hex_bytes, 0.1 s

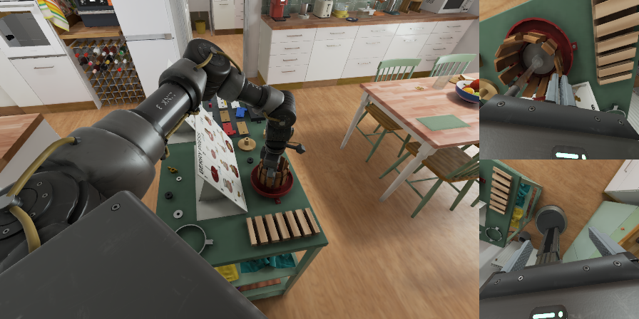R 338 242 -2, 0 100 0, 78 0 -62, 110. L 119 602 504, 0 100 0, -33 1 -94, 5. Base. Head 38 46. Camera 736, 0 72 69, 100 0 0

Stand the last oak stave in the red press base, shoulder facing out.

800800800800800800000800800800800800800A77800800800800800
